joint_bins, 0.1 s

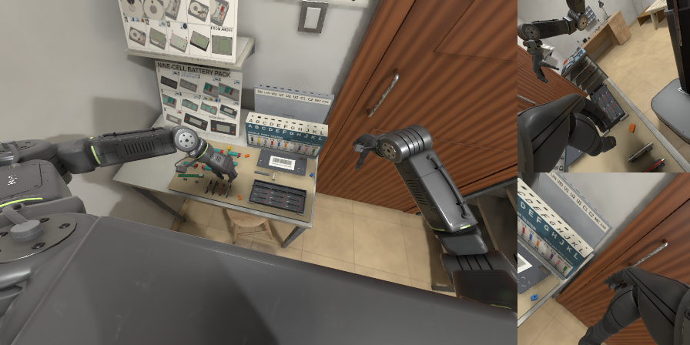R joints 27 43 -28 113 31 -81 36, 529 -242 214, 0 0 -100, 100 0 0, 81, tips 13 -10 103, 18 89 104, 3 89 105, -11 90 102, -24 88 86. L joints 52 66 -80 113 98 -49 -58, 381 192 146, 0 0 -100, 1 100 0, 16, tips 13 -25 105, 20 -54 105, 5 -53 105, -8 -34 56, -18 -33 50. Torso joints 842. Base. Head 12 60. Camera 119 14 696, 49 10 -87, 21 -98 0

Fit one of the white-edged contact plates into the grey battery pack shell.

128 128 128 128 128 128 128 255 128 128 128 128 128 128 128 128 128 128 128 128 128 128 128 128 128 128 128 128 128 128 51 128 128 128 128 128 128 128 128 128 128 128 128 128 128 128 128 128 128 128 128 128
